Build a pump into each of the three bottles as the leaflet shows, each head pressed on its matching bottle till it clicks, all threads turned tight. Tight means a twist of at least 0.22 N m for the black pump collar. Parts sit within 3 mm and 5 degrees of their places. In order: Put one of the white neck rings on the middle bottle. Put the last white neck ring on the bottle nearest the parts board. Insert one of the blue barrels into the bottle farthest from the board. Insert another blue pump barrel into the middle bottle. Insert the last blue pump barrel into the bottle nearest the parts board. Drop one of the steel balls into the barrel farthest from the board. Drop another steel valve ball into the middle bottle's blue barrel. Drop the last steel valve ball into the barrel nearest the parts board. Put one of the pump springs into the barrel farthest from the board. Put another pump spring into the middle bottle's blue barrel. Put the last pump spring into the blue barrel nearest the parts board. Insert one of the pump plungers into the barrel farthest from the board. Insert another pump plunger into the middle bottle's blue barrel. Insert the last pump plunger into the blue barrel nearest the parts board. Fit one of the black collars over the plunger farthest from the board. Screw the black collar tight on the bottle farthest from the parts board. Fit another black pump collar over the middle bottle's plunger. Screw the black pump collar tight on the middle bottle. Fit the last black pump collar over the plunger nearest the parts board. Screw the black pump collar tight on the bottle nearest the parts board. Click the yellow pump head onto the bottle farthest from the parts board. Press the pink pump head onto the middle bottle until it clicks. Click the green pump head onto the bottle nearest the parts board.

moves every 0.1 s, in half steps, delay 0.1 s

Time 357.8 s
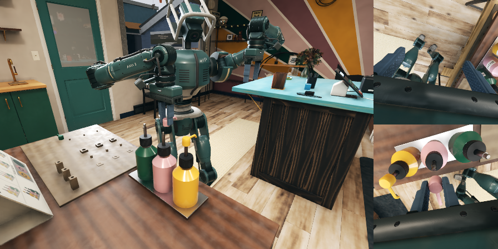C523 R486560395500600500424500565025e420526427 L573532456500600500438500421110e618486515

R492504491
R484508483
R484510483
R489510488500498500500
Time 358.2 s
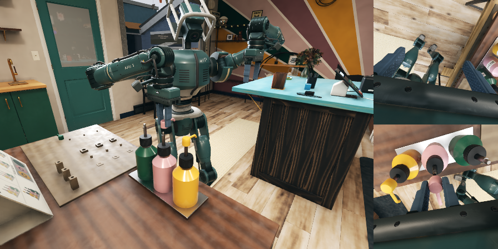C523 R484561393500600500424500565025e419527427 L573532456500600500439500421110e618486515

R495512494
R499514498
R500516500
R500518500
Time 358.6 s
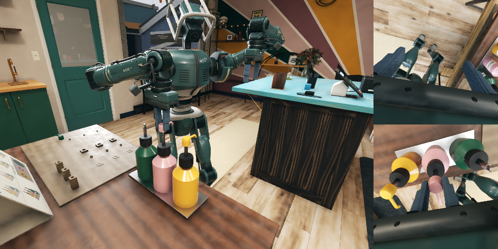C523 R483563392500600500424500565025e418528428 L573532456500600500439500421110e618486515

R500512500
hold
hold
R500502500
R500506500
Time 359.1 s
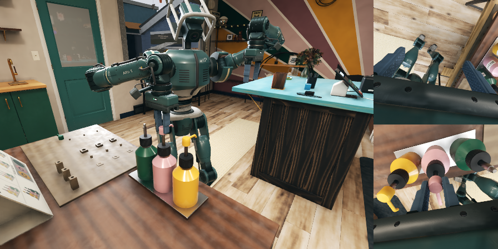C523 R483566392500600500424500565025e418529428 L573532456500600500439500421110e618486515

R500510500
R500514500
R500514500
R498518501500500500500
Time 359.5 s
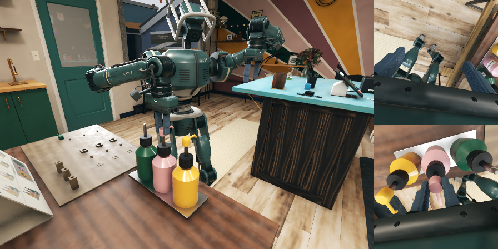C523 R483567392500600500424500565025e418529428 L573532456500600500439500421110e618486515

hold
R498518499
R498518499
hold
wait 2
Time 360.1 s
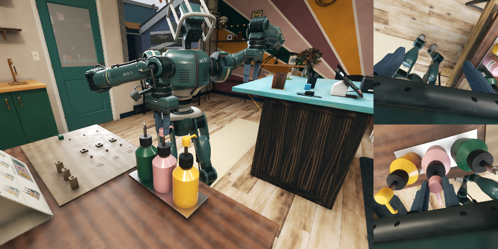C523 R483567392500600499424501565025e417529428 L573532456500600500439500421110e618486515

R498516499
R498512499
R498506499
R498502499
R500498500
R500494500
hold
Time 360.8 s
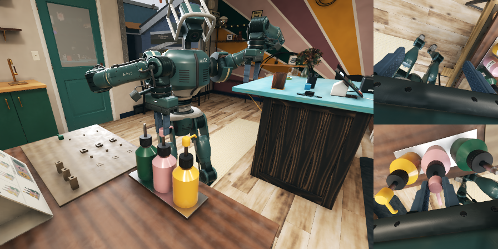C523 R483567392500600500424500565025e418529428 L573532456500600500439500421110e618486515

R498494499
hold
hold
R500500500
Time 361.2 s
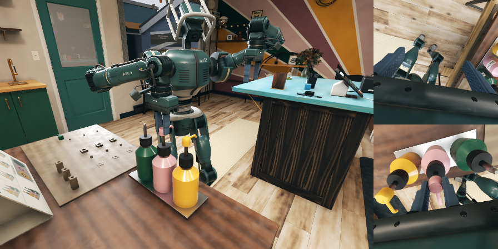C523 R483567392500600500424500565025e418529428 L573532455500600500439500421110e618486515

hold
hold
hold
R500500500500500500516
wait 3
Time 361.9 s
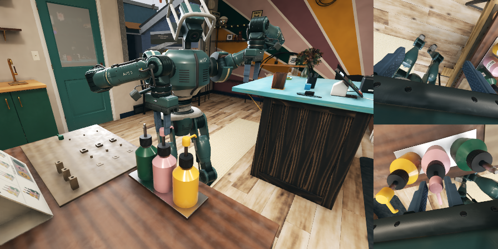C523 R483567392500600500424500565037e418529428 L573532456500600500439500421110e618486515

R500492500
R499470502
R489454503500504500500
R462452503500512500500
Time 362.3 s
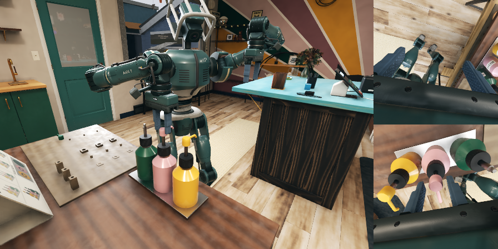C523 R483564392500600500424500565041e418528428 L573532455500600500439500421110e618486515

R427466506500518500500
R399490512500524500500
R380514517500526500500
R377528520500526500500
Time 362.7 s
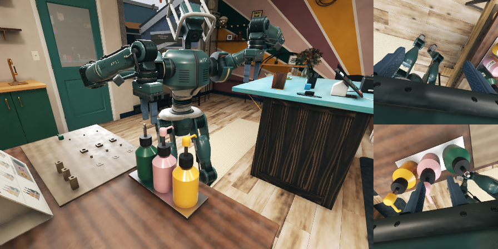C523 R469557394500600500433500574041e408526434 L573532456500600500439500421110e618486515

R380534525501528502500
R383536528501528502500
R382538532500528500500
R384540535500528500500
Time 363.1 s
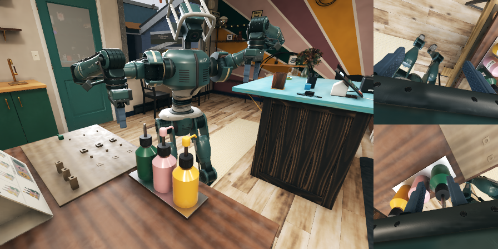C523 R443564399500600500449500586041e390526451 L573532455500600500439500421110e618486515

R384540539499526502500
R388540542499526502500e459480598
R388540546500528500500
R392540549500528500500
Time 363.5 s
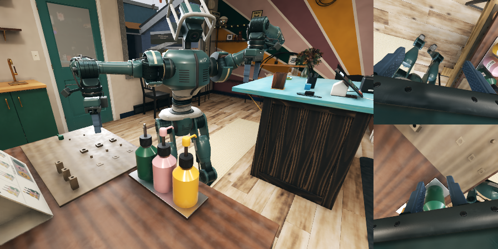C523 R418573407500600500468500595041e379521473 L573532456500600500439500421110e618486515

R391542553499528502500
R392540556499528502500
R393540558500528500500
R397540561500526500500e500490565
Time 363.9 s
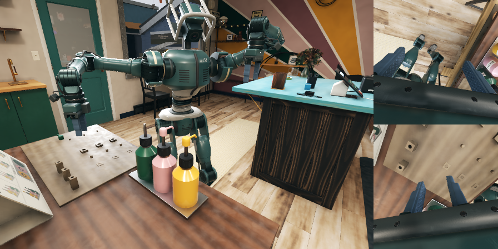C523 R395583419500600500488500599041e376516492 L573532456500600500439500421110e618486515

R399542566500526500500e502498565
R403540569499528502500
R404540572499528502500
R405540574500528500500
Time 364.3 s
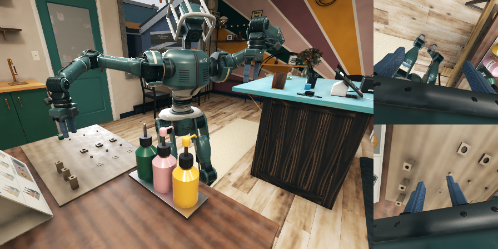C523 R373592433500600500509500600041e377514506 L573532456500600500439500421110e618486515

R406540579500528500500
R409540582501528502500
R413540585501526502500
R416538588500526500500e506524535
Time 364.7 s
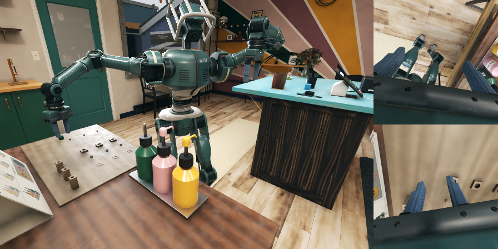C523 R353601450500600500530500596041e378515515 L573532456500600500439500421110e618486515

R419536593500528500500e506532535
R422536594499528502500e506530529
R427534593499526502500
R434528591500524500500
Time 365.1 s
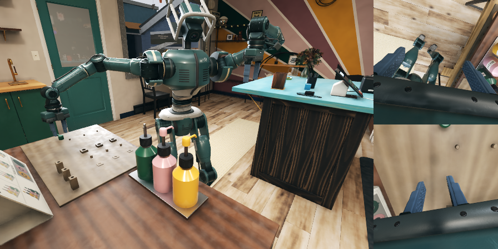C523 R335609469500600500548500588041e379521522 L573532456500600500439500421110e618486515

R448522578500522500500
R462516560501516502500
R477508535502510501500
R489504516
